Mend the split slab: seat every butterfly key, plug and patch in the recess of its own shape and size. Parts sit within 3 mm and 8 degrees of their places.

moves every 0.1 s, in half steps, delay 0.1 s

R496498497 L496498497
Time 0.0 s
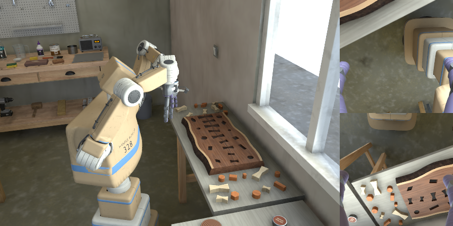C526 R494659576500600500520500598126t500426646i500574647e456613529 L499692647500600500481500402126t500575646i500426647e462616690

R496494497 L496494497
R496484497e502490502 L498482498e491478493
R496470497e498472502 L498468500e485458490
R496456497e495458503 L496454497e483444489
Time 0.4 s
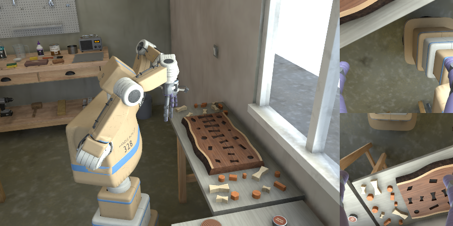C526 R494656576500600500519500598126t500426646i500574647e455611529 L499689647500600500481500402126t500575646i500426647e460612688

R496446497e502458502 L496446497e484442487
R496444497e504460501 L496442497e486442488
R496450497e502458502 L498450500e491448493
R498454500e497456504 L498454500e495450495
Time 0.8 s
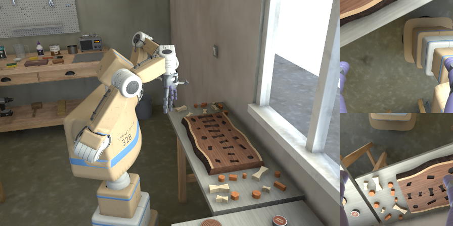C526 R494646576500600500519500598126t500426646i500574647e455602529 L498678647500600500481500402126t500575646i500426647e457601686

R498456500e499458504 L498454498e497452495
R496454497e500458502 L496454497e495452495
R496454497e498458502 L496454497e497452495
R496456497e498458502 L496456497e497452495
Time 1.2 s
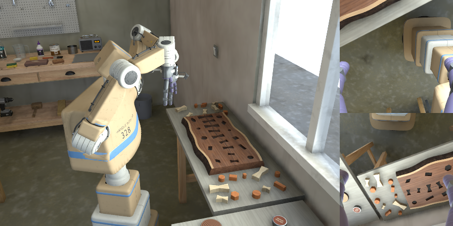C526 R494637576500600500520500598126t500426646i500574647e454592529 L498669647500600500481500402126t500575646i500426647e455591685

R496456497e502460502 L498454498e497452493
R496456497e502460502 L498454498e497452493
R496456497e504460503 L498454498e497452495
R496458497e504460503 L496458499e499454496
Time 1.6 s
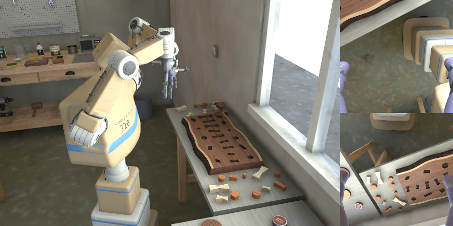C526 R494628576500600500520500598126t500426646i500574647e454583529 L499661647500600500481500402126t500575646i500426647e454581684

R498460498e502456502 L496460499e501452496
R496474497e495462503 L496474497e505462497
R496488497e495478503 Le503480496
L496496497
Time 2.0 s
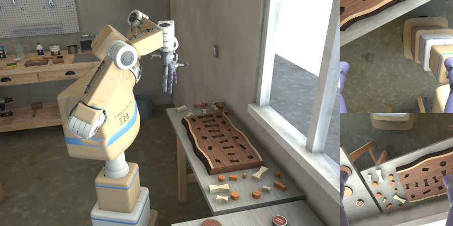C526 R494623576500600500519500598126t500426646i500574647e453576530 L498656647500600500481500402126t500575646i500426647e454573683

hold
hold
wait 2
R496496497504506501500
R500496498511516506500
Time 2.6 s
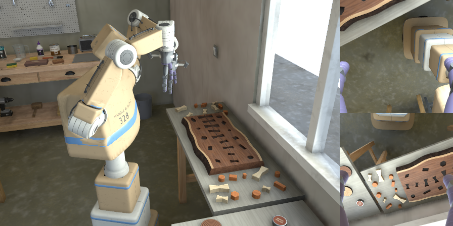C526 R494623576500600500520500598126t500426646i500574647e452576530 L499656647500600500481500402126t500575646i500426647e454573683

R504498499520532513500
R510498498529550522500e521500453
R521496495536568530500e522498434 L498496498
R532494489539582534500e524502421
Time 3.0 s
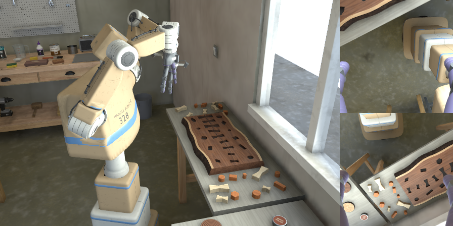C526 R496623577490598517546489588126t500426646i500574647e456575520 L499656647500600500481500402126t500575646i500426647e454573683

R548498479543596541500e526510407
R566508463543610551500e528520391
R579524441538620556500e526528380
R588548412531628563500e517538371
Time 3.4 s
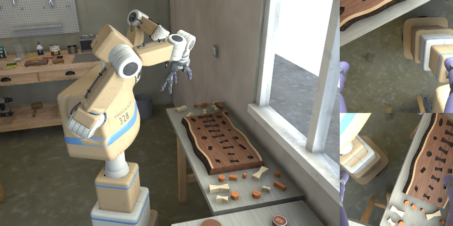C526 R508624573486583553594494533126t500426646i500574647e461579499 L499655647500600500481500402126t500575646i500426647e454573683

R582578381521630566500e509550368
R568610354512632569500e500562366
R541640330500630569500e487572371
R505660317490624567500e475578381
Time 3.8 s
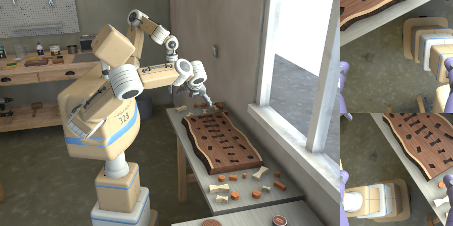C526 R524641549507573568577540449126t500426646i500574647e461591472 L499656647500600500481500402126t500575646i500426647e454574684

R466672305480618566500e464582390
R429666308473604561500e456580404
R400652315468592554500e449574420
R382632329463578547500e447570434
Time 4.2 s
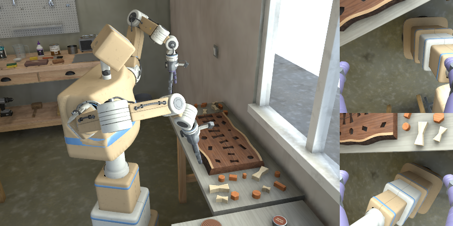C526 R517676509518587546496548412126t500426646i500574647e451608450 L498655646500600500481500402126t500575646i500426647e454574684

R370614341460568541500e443562445
R373588362459556532500e447550460
R387562386464542527500e458542472
R402542409468532522500e466534481
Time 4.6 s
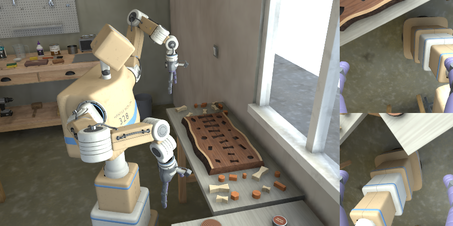C526 R491699478509598516447518417126t500426646i500574647e439619440 L498655646500600500481500402126t500575646i500426647e454573684

R427526435476522515500e475522488
R455512461484514510500e489512494
R478504483491506505500
hold
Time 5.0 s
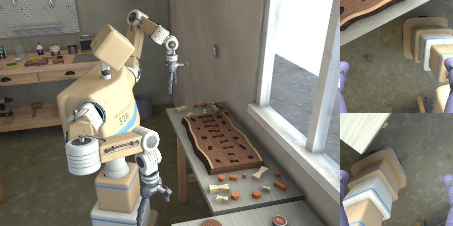C526 R478704465500600501434501425126t500426646i500574647e434623438 L498655646500600500481500402126t500575646i500426647e454573683

hold
R499496504
hold
L499498504
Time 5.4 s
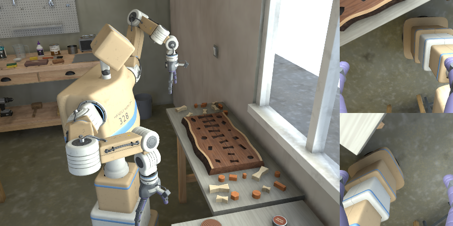C526 R478704465500600500434500425126t500426646i500574647e434623438 L499655646500600500481500402126t500575646i500426647e454573684

L505496509498496498500
L511492520499490494500
L519488535498484490500e481502507
L527484552498478486500e470502510
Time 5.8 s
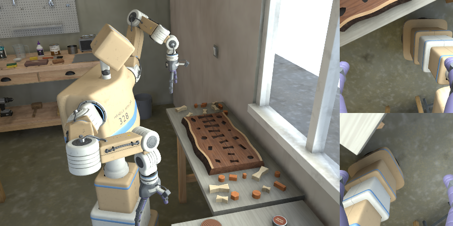C526 R478704465500600500434500425126t500426646i500574647e434623438 L501655649502600499485500401126t500575646i500426647e452574685

L532482567496472483500e466506513
L534480586497466481500e463510519
L529480603497462481500e456514522
L522482625497458479500e450518525
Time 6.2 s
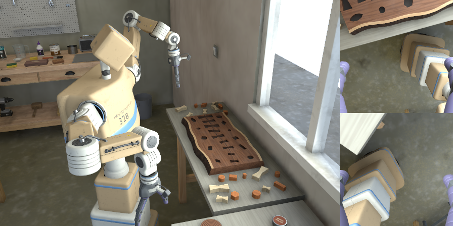C526 R478704465500600500434500425126t500426646i500574647e434623438 L508651663514599498506497400126t500575646i500426647e444576689

L508488639497454479500e446524526
L492496652499450482500e445528530
L472508664500448484500e443536530
L450524662499448490500
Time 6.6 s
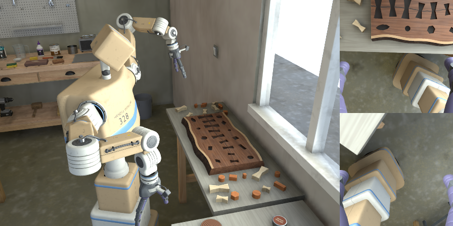C526 R478704465500600500434500425126t500426646i500574647e434623438 L509650692527596501537491408126t500575646i500426647e432583696

L429542655499448494500
L409560650498448500500
L395576634495452505500e451556529
L384590614495456509500e457560528
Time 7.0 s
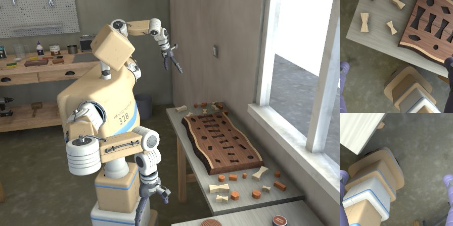C526 R478704465500600500434500425126t500426646i500574647e434623438 L494660723528596508566487426126t500575646i500426647e421593702

L382596588494462513500e462560525
L381602565493466517500e467558519
L386600544491472519500e473558518
L395592525491476521500e480548513
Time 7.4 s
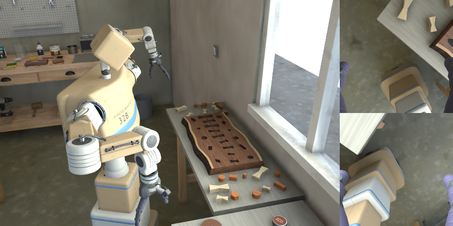C526 R478704465500600500434500425126t500426646i500574647e435623438 L471680740517598508584489446126t500575646i500426647e413605706

L405584512491482519500e484544512
L417572502491486517500e487538508
L436556497494490515500e491532507
L452540495494494511500e495524505
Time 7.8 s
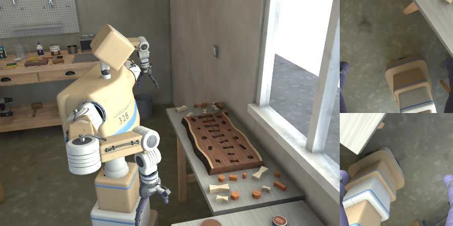C526 R478704465500600500434500425126t500426646i500574647e435623438 L453697742505600502590496457126t500575646i500426647e410614708

L468524495497496508500e497516504
L484510498
hold
hold
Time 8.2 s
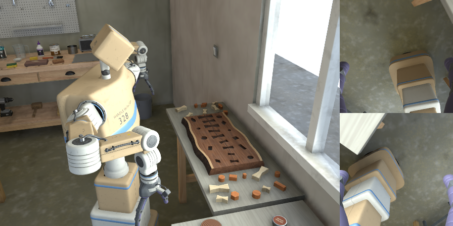C526 R478704465500600500434500425126t500426646i500574647e435623438 L447702742500600500592500460126t500575646i500426647e410616708

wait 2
L496496499
L496494497
L496494497
hold
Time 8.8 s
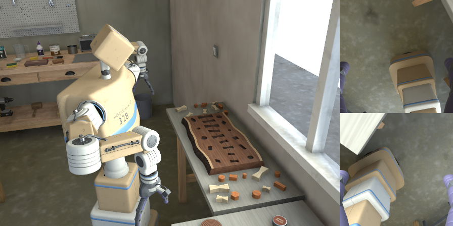C526 R478704465500600500434500425126t500426646i500574647e435623438 L447702742500600500592500460126t500575646i500426647e410615708

hold
L496518499t500493500i500507500e506500503
L492542501t500488500i500512500e507506505
L484570502t500489500i500512500
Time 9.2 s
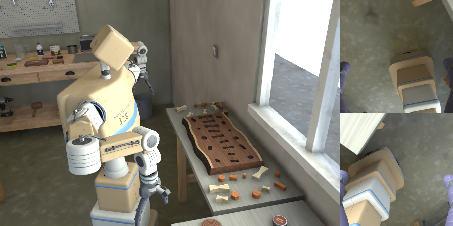C526 R478704465500600500434500425126t500426646i500574647e435623438 L447706742500600500592500460118t500568646i500433647e410616708

L479584503500500500500t500491500i500511500
L477580503t500493500i500511500
L477558503t500495500i500511500
L486530502t500495500i500511500
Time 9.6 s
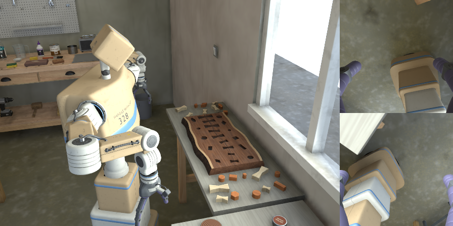C526 R478704465500600500434500425126t500426646i500574647e435623438 L443722743500600500592500460094t500557646i500447647e411623710

L492508499t500494500i500511500
Lt500493500i500511500
L498496498500500500500t500492500i500511500
Lt500492500i500512500
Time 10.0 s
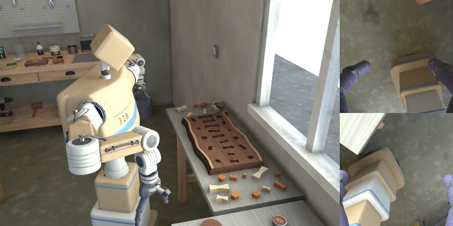C526 R478704465500600500434500425126t500426646i500574647e435623438 L442723743500600500592500460073t500549646i500459647e410624710

Lt500492500i500512500
Lt500492500i500511500 B501501499
Lt500492500i500506500 B504508493
Lt500489500i500504500 B511519483
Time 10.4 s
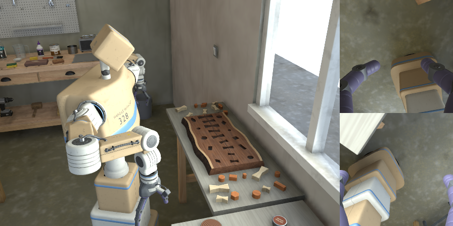C526 R477704465500600500434500425126t500426646i500574647e435623439 L444723743500600500591500459051t500539646i500472647e412624711

Lt500488500 B518531472
Lt500494498i500511497 B525541463
Lt500499500i500501500 B530549455
Lt500498500 B534553450
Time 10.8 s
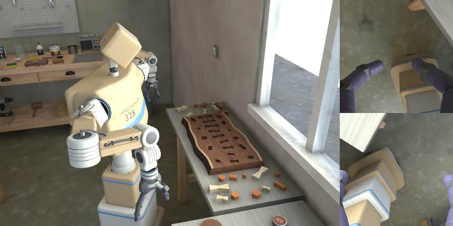C526 R478704472500600500428500431126t500426646i500574647e434623447 L467723752500600500588500452035t500529646i500477646e429624721

B535555448
Lt500497500 B534555449
Li500499500 B531551453
B528545458
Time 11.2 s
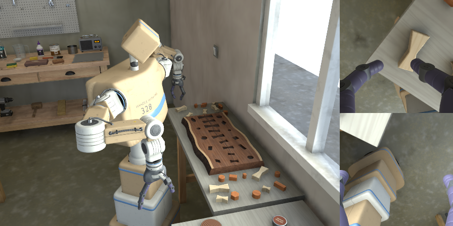C526 R482704486500600500418500443126t500426646i500574647e433623470 L515723764499600500579500439036t500527646i500474647e476624740

B523537466
B515526477
B508514487
hold
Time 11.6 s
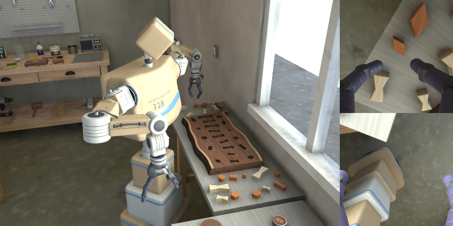C526 R484704491500600500414500449126t500426646i500574647e434623478 L538723766499600500574500433036t500527646i500474647e495623745

hold
hold
hold
L506512503
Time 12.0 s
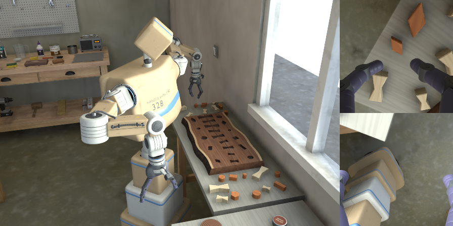C526 R483704491500600500414500449126t500426646i500574647e435623479 L538723765500600500574500433037t500527646i500474647e498624745

L503524505
R496498499 L501536504
L500542502
L500536500
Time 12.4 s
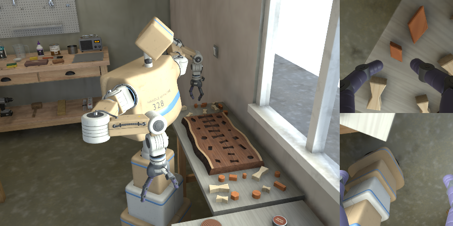C526 R484704491500600500414500449126t500426646i500574647e434623479 L538730766500600500574500433037t500527646i500474647e500628746

L498526500
L498512500
hold
hold
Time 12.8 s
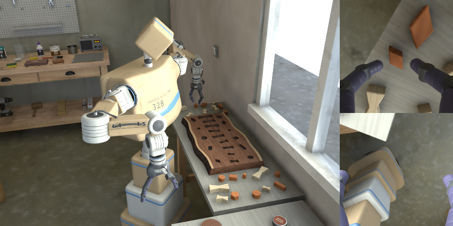C526 R484704491500600500414500449126t500426646i500574647e434623479 L539734766500600500574500433037t500527646i500474647e501630746

L496512497t500495500i500506500
L496526497
L498528498t500495500
L498518500500498500500t500495500i500506500
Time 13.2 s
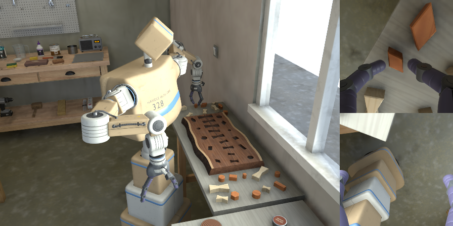C526 R484704491500600500414500449126t500426646i500574647e434623479 L538738766500600500574500433027t500522646i500479647e502632746

L498508500t500495500i500506500
Lt500495500i500506500
Lt500495500i500506500
Lt500493497i500512495
Lt500478489i500533482
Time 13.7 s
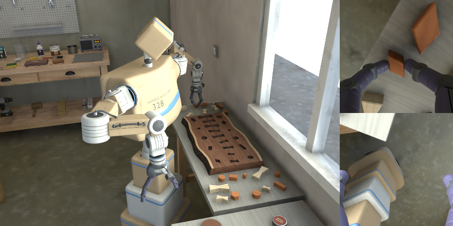C526 R484704491500600500414500449126t500426646i500574647e434623479 L538740766500600500575500434017t500518647i500483648e503633746

L498494500t500466479i500547464
L498478500t500463475i500550459e486494500
L498456498t500463476i500550459
L504434484500494500500t500464477
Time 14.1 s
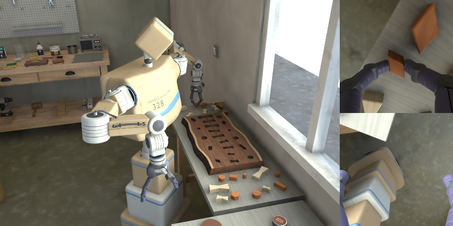C526 R484704491500600500414500449126t500426646i500574647e434623479 L538737766500600500575500434013t500515645i500485646e501631746

L511422467500488500500
L523436441500484500500
L531458416500482500500
L537480402498484500500e514508502
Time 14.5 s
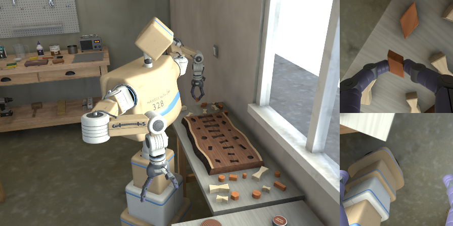C526 R484704491500600500414500449126t500426646i500574647e434623479 L542724758500600500580500440013t500515645i500485646e499625745

L538492396498486500500e521516505
L538498394498486500500e538518506
L534498394498486500500e550514503
L532498394500486500500e564502501
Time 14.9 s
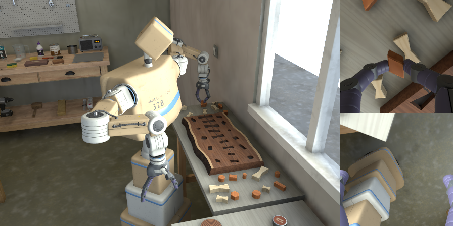C526 R484704491500600500414500449126t500426646i500574647e434623479 L550723736500600500586500449013t500515645i500485646e505628746

L528498393500486500500e580496496
L524498394498486500500e584504490
L524498392498486500500e587520489
L522498394498486500500e592534481
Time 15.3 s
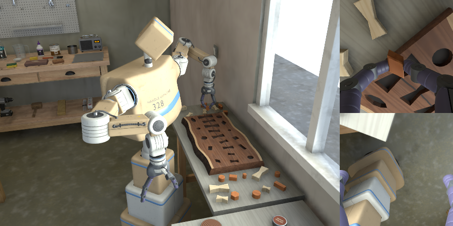C526 R484704491500600500414500449126t500426646i500574647e434623479 L556723714500600500590500457013t500515645i500485646e523629744

L520498394498486500500
L518496391500484500500
L514496391500484502500
L510496388498486502500
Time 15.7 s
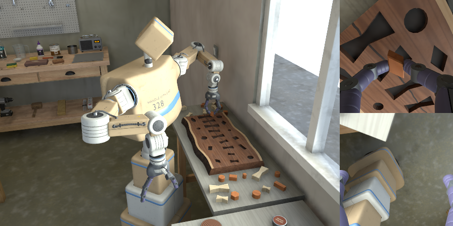C526 R484704491500600500414500449126t500426646i500574647e434623479 L560723692500600500594500466013t500515645i500485646e545636735

L510498392498486500500
L506498390498486500500e601514402
L504498389498486500500e596496387
L503496387500486500500e587484379
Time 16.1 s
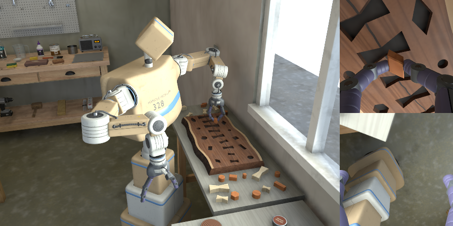C526 R484704491500600500414500449126t500426646i500574647e434623479 L562723673500600500597500474013t500515645i500485646e561639722

L500496391500486500500e574472369
Re504498501 L498496391498486500500e556462369
L496498392498486500500e539456370
L494496392498486502500e523462370
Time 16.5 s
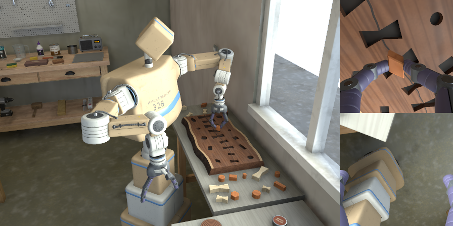C526 R484704491500600500414500449126t500426646i500574647e434623479 L563723647500600500599500485013t500515645i500485646e578631689

L492496392500486500500
R498498502 L488496391500486500500
L486498393498486500500
L483498394498486500500
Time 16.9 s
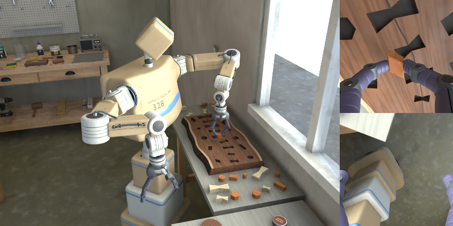C526 R483704490500600500414500449126t500426646i500574647e434623479 L561722624500600501600500495013t500515645i500485646e579629665

L481498396498486500500e479500398
L479496394498486500500e467486394
L481498398498488500500e464488404
L480500406498488500500
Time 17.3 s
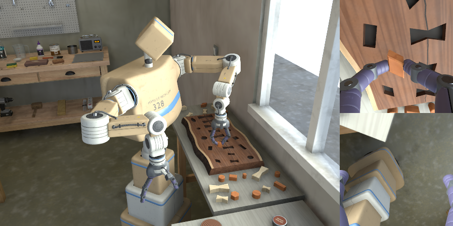C526 R483704490500600500414500449126t500426646i500574647e434623479 L558722602500600500600500505013t500515645i500485646e573628643

L481502422498490500500
L484502443498492500500
L490500460498494500500
L493500481498496500500
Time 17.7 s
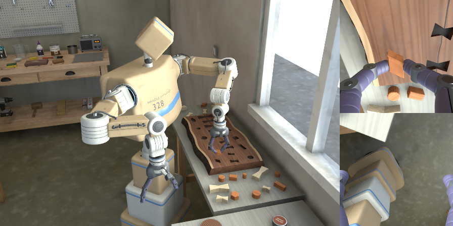C526 R483704490500600500414500449126t500426646i500574647e434623479 L554723586500600500599500512013t500515645i500485646e567629632

hold
L500498502
hold
L499500504
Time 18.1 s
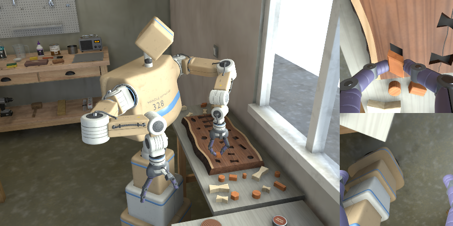C526 R483704491500600500414500449126t500426646i500574647e434623479 L554723584500600500599500513013t500515645i500485646e566630631

L499512504498500502500
L501526506497500506500
L501528506
L499524504
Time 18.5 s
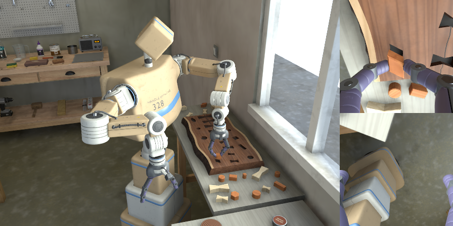C526 R483704490500600500414500449126t500426646i500574647e434623479 L554727585497600499599503513013t500515645i500485646e567633632

L500518502
L497516504
L497520506
L497526508
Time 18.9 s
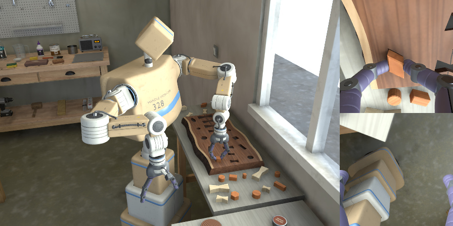C526 R483704490500600500414500449126t500426646i500574647e434623479 L554731585497600498599503513013t500515645i500485646e567636632

L499522506
L499518506
hold
hold
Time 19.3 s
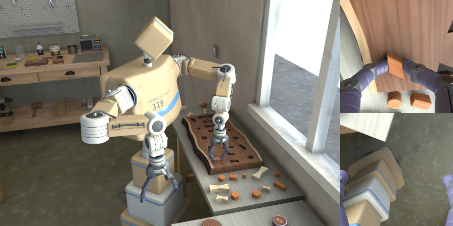C526 R483704491500600500414500449126t500426646i500574647e434623479 L554732585497600498599503513013t500514644i500485646e567636632

L499508504t500481491i500531485
L499500504t500501500i500501500
L500498502t500502500i500499500
L500494502t500503500i500498500
L497478504503502496500
